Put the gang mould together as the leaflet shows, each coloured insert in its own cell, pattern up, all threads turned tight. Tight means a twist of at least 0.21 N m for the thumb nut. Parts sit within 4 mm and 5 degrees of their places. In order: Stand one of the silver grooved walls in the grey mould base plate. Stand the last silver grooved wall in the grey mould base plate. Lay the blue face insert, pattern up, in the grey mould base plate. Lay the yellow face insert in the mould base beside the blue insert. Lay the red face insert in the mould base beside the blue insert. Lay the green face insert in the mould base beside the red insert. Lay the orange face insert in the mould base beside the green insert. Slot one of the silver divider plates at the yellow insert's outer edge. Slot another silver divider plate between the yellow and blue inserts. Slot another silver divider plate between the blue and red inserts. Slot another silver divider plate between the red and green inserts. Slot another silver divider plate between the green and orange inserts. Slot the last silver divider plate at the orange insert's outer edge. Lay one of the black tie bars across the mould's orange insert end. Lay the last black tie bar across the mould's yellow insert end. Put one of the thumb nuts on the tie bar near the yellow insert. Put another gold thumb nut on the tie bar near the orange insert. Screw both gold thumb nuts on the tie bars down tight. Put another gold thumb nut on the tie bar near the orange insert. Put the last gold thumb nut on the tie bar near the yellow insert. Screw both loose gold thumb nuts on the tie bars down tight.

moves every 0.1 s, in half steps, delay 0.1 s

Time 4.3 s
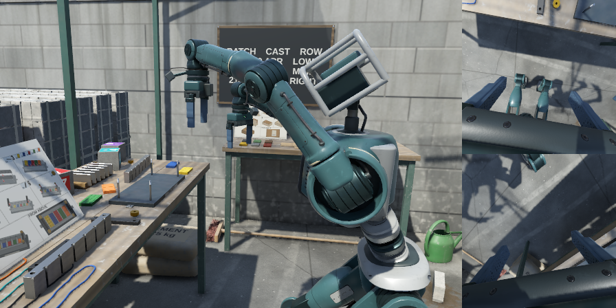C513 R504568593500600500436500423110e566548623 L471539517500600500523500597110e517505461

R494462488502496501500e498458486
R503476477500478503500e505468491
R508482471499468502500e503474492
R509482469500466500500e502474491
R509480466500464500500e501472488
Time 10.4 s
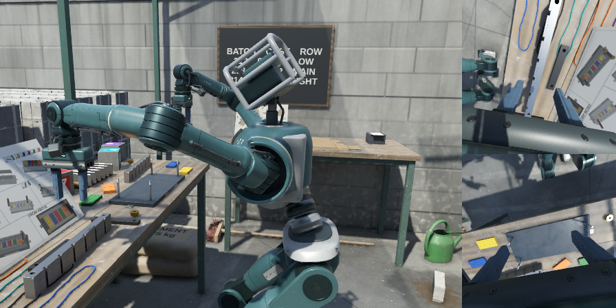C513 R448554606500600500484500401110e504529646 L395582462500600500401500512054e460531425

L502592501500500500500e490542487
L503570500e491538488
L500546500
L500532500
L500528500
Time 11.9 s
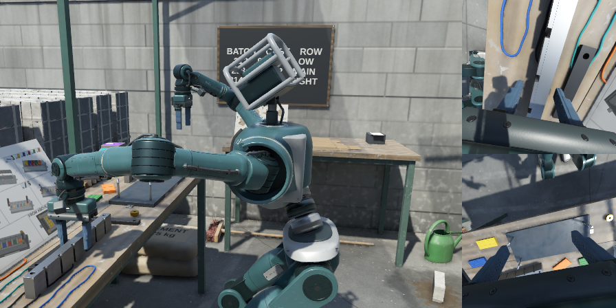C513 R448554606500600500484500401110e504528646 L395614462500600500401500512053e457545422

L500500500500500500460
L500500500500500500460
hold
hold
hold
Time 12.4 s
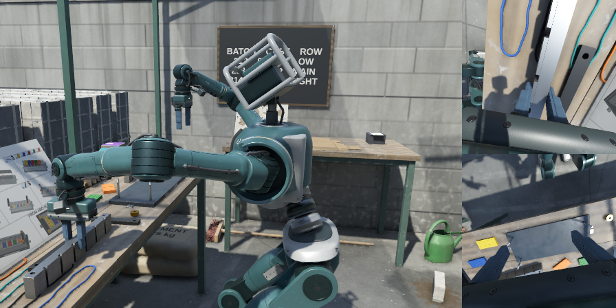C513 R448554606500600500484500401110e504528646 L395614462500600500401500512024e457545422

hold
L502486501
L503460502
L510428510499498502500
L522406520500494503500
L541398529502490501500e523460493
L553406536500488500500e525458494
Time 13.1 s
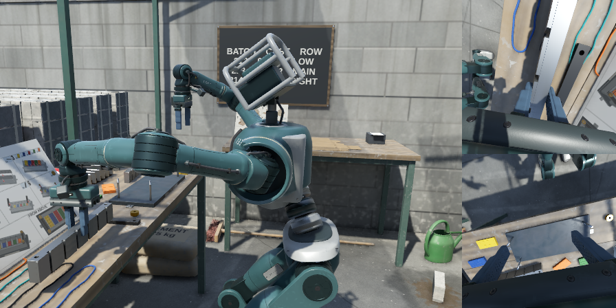C513 R447554606500600500484500401110e504528646 L397602464500600500400500510024e459541421

L561420539500486500500e525464494
L565430543502484501500e522470494
L568434546502484501500e522470497
L568436546500484500500e519468502
L561444539501486498500e515472504
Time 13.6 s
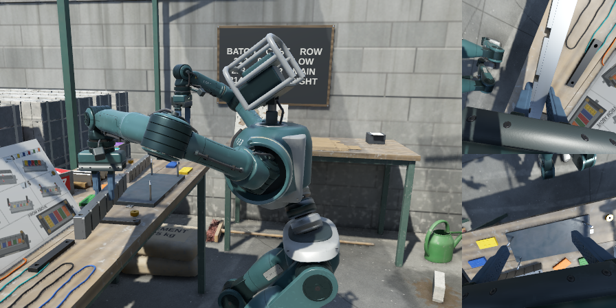C513 R447554606500600500484500401110e504529646 L414583474500600500400499495024e465531419

L548454532501490498500e512476504
L530470520e508484503
L513484510500498500500e503492502
Le502498501
hold
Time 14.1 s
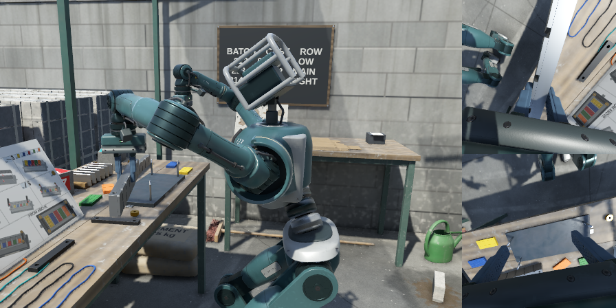C513 R447554606500600500484500401110e504529646 L425574481500600500401500486024e468527420

hold
B502499497
B511494490
B523487480
L496494505 B534480470
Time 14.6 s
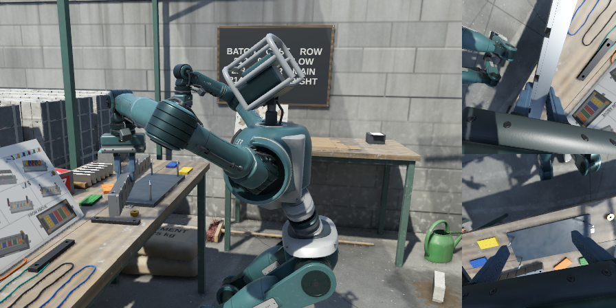C513 R447554607500600500483500401110e504529648 L423574483500600500401500488024e465527422

B543475462
B549471457
B552469454
B552469453
B550470455
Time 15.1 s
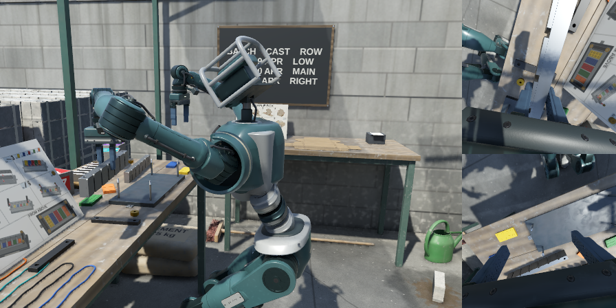C513 R439554638500600500469500405110e502529669 L397574519500600500400500502024e430527452

B544474461
B536479468
B526484476
B515491486
hold
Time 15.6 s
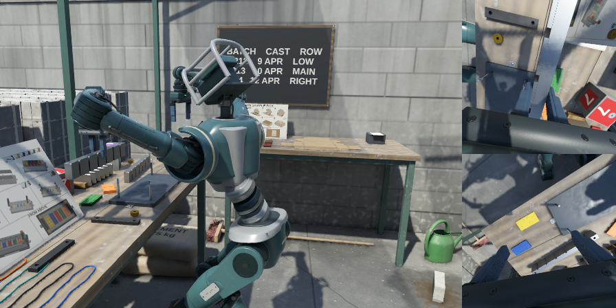C513 R437555668500600500456500410110e503529690 L378574556500600500401500516024e402527485

hold
hold
hold
hold
hold
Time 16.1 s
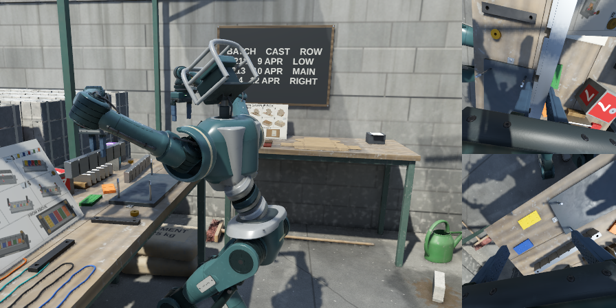C513 R437554669500600500455500411110e503529691 L378574558500600500401500517024e401527486

hold
L520496520
L541500542
L560502559
L570504567
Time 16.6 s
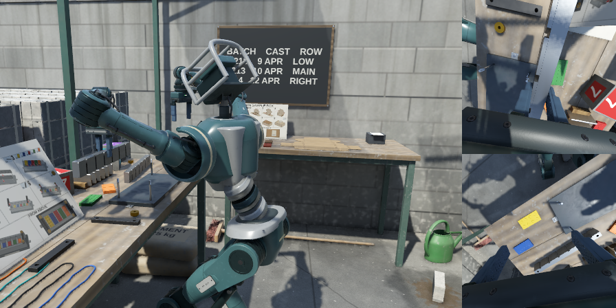C513 R437554669500600500455500411110e503529691 L385576566500600500401500516024e399524492

L572506571e496470560
L570508572e500468566
L570512570e500472571
L567520567e499480570
L547528547e497492553
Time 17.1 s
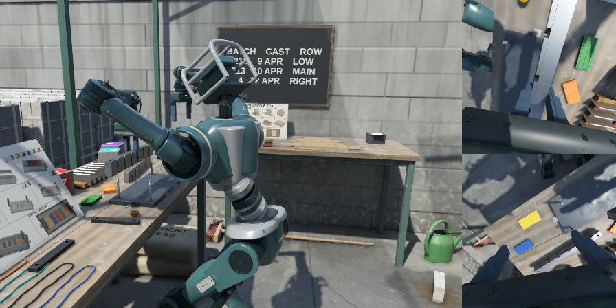C513 R437554669500600500455500411110e503529691 L403580583500600500401500517024e398518506

L528532526e495500532
L510518510e497502513
Le500500503
hold
hold
hold
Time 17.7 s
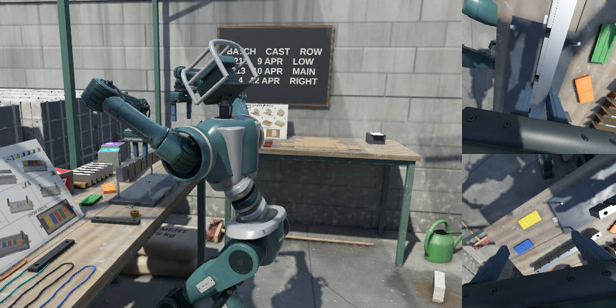C513 R437554669500600500455500411110e503529691 L408586588500600500401500517024e398518515

hold
L501492498
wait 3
L491494518
L481494541
L474494556
L471494561
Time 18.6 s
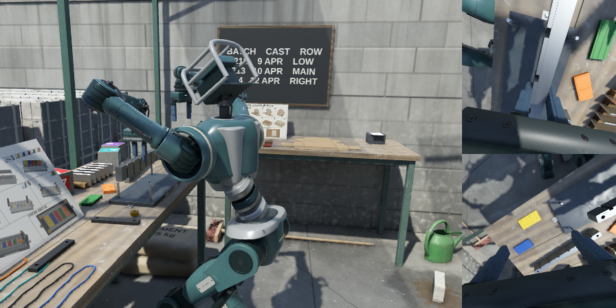C513 R437554669500600500455500411110e503529691 L405587594500600500401500517024e397519522

L471496561
L472498559503500500500
L477504546
L484508531e502506530
L493504515
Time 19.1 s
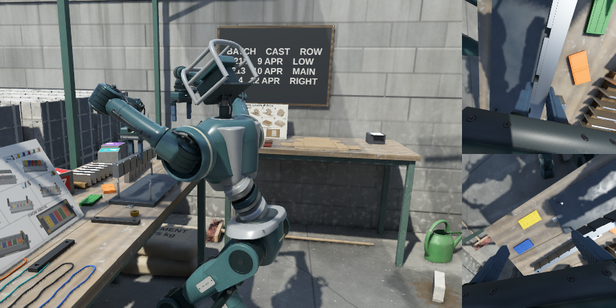C513 R437554670500600500455500411110e503529691 L398588608501600500401501517024e396522533

hold
hold
hold
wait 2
L501496498
L501502498
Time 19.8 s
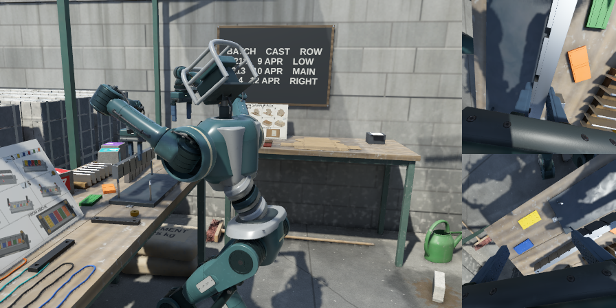C513 R437554669500600500455500411110e503529691 L397590610501600501401501517024e396523535

L500504500
L500504500
L501492498
hold
hold
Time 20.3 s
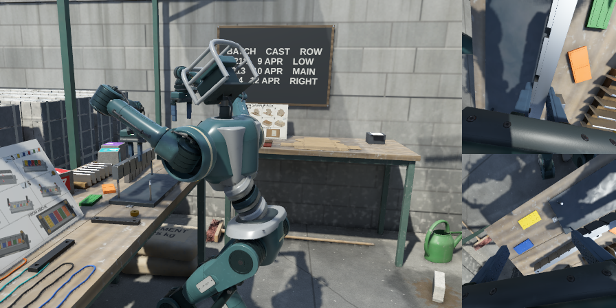C513 R437554669500600500455500411110e503529691 L397590610501600501401500517024e396523535

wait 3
L500494500
L499494502500502503500
L499496502
L498498499
hold
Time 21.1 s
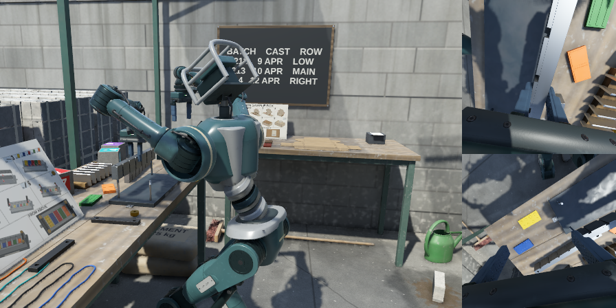C513 R437554669500600500455500411110e503529691 L397590610500600501402499518024e396523535

L500500497
L501500496
L502502497
L504502498
L504504501
L506504502
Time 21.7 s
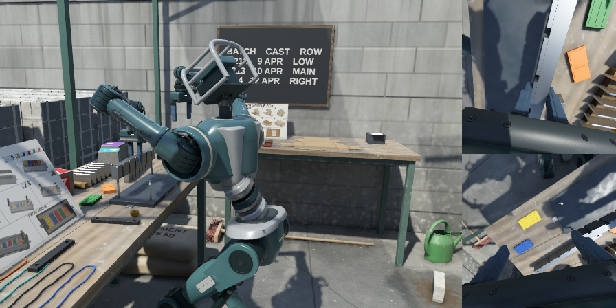C513 R437554669500600500455500411110e503529691 L397590609499600501402499518024e396523535

L505504504
L504504505
L501504506
L498504503
L496492499
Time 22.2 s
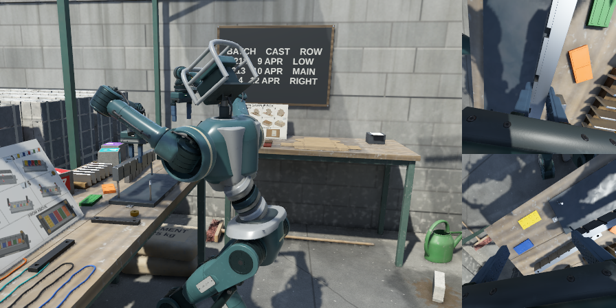C513 R437555670500600500455500411110e503529691 L397592610500600500402500518024e396523536

L497490498
L498492496
L498492496
L498492496
L499492494
L502492494
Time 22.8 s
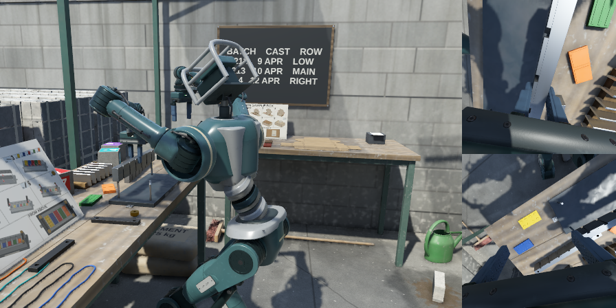C513 R437554670500600500455500411110e503529691 L397592610500600501401500517024e395524535

L502494494
L500496497
L498496499
hold
hold
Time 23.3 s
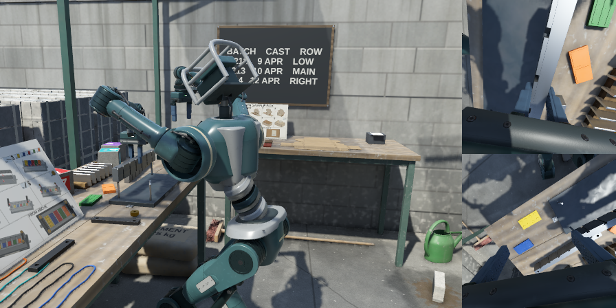C513 R437554670500600500455500411110e503529691 L397593610500600501402500517024e395524535

L501494498
L500498497
L500502497500502500500
L500502497
hold
hold
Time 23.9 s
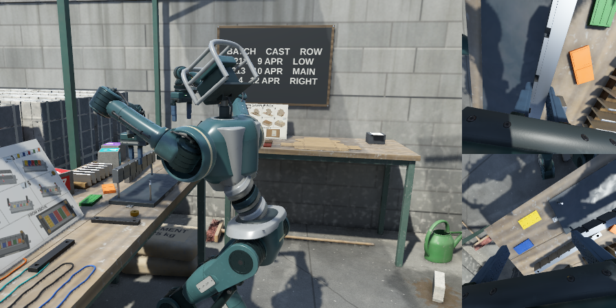C513 R437554670500600500455500411110e503529691 L397594610500600501402500518024e395524536

hold
L500496497
L500500497500500500500
L500500497
L500500497
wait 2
L501502496
L502502497
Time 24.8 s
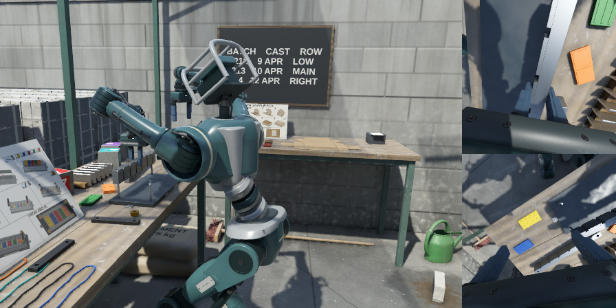C513 R437554669500600500455500411110e503529691 L397595610500600501402500518024e395525536

hold
L503502500
hold
L502502501
hold
L499502502
L497504500
hold
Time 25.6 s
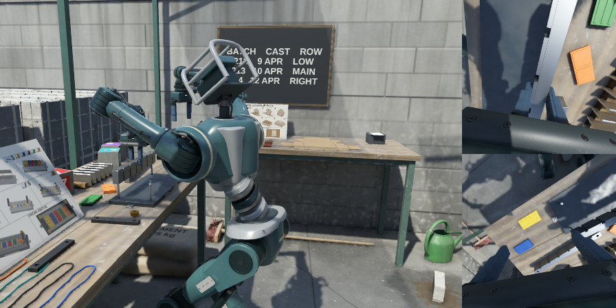C513 R437554669500600500455500411110e503529691 L397595610500600501402500518024e395525536

L500494500
hold
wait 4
L500492500
L500488500
L500484500
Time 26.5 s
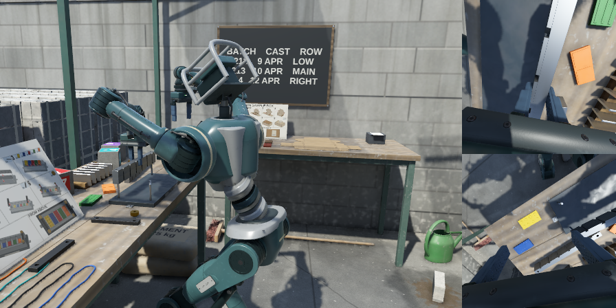C513 R437554669500600500455500411110e503529691 L397595610500600501402500518024e395525536

L500480500
L502480501
L502480501
L502480501
L498486499
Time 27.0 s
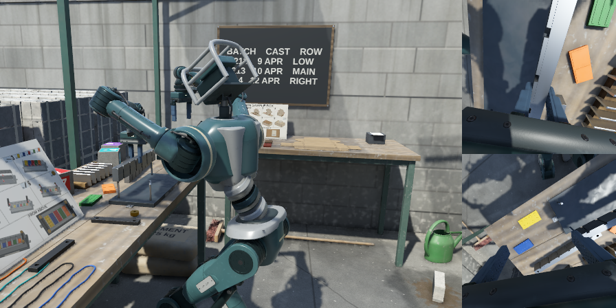C513 R437554669500600500455500411110e503529691 L397592610500600501402500518024e395524535

L497492498
L498496496
L501496496
L504496495
L505496496
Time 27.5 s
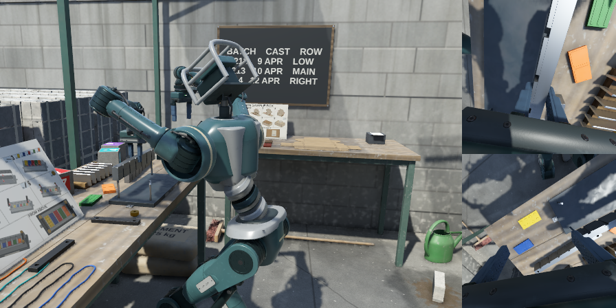C513 R437554670500600500455500411110e503529691 L397591610500600501402500517024e395524535

L504496498
L504494501
L505494504
L504494505
L499494504
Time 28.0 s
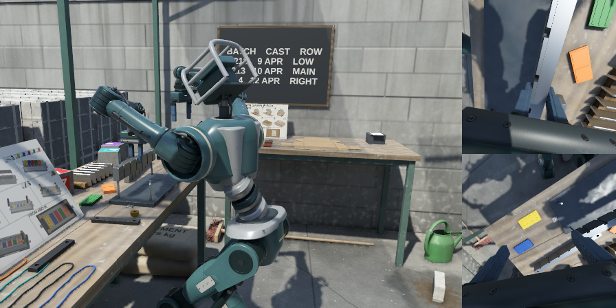C513 R437554669500600500455500411110e503529691 L398592610500600501401500517024e395524536

L498494503
L496494502
L494494501
L494492498
L495492496
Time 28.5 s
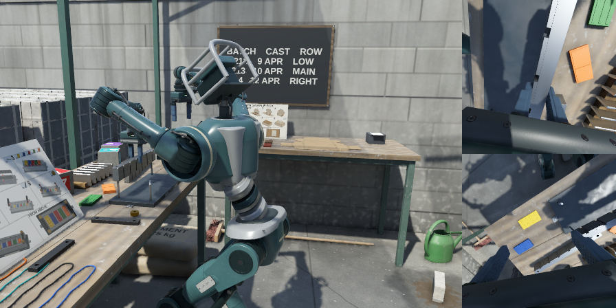C513 R437554669500600500455500411110e503529691 L397592611501600500401501517024e395524536

L496494495
L498494493
L499494494
L504492495
L502494497
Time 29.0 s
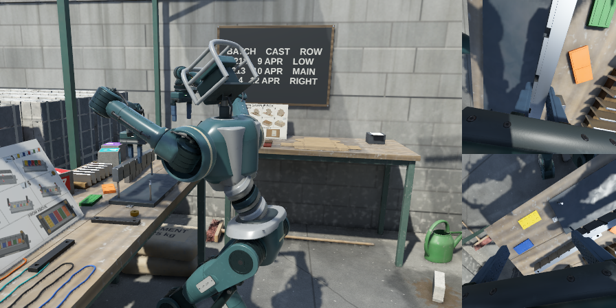C513 R437554670500600500455500411110e503529691 L397592610501600501401500517024e395524535

L500496500
L499496502
hold
hold
hold
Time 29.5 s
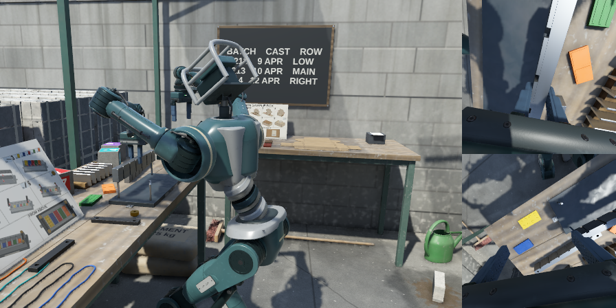C513 R437554669500600500455500411110e503529691 L397593610500600500402500517024e395525536

L503496500
L503500500
hold
L500494500
hold
hold
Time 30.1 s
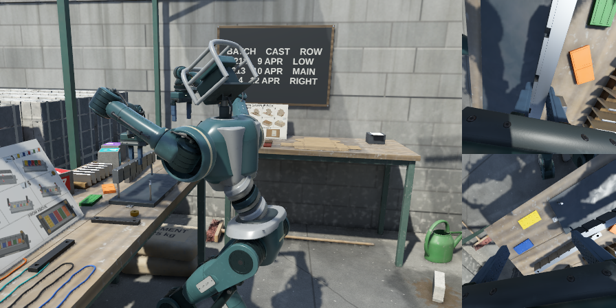C513 R437554669500600500455500411110e503529691 L397594610500600501402500518024e395525536

L502494501
L502498501
L501502498500498500500
hold
L500496497503500500500
hold
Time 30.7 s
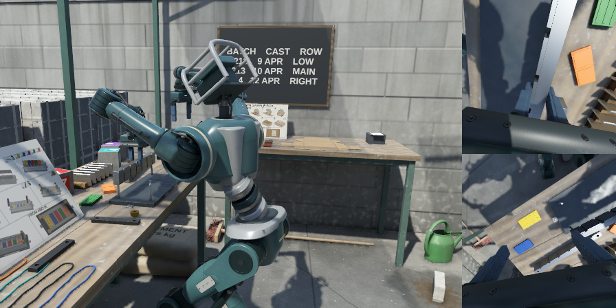C513 R437554670500600500455500411110e503529691 L397596610500600501401500517024e394526535

L501494498500500500500
L504494498
hold
L504492501
L503492502
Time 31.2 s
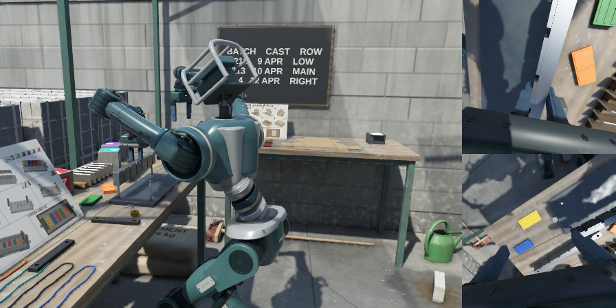C513 R437554669500600500455500411110e503529691 L398596610500600501401500517024e394526535

L500492503
L500492503
L499492502
L497492500
L497492498
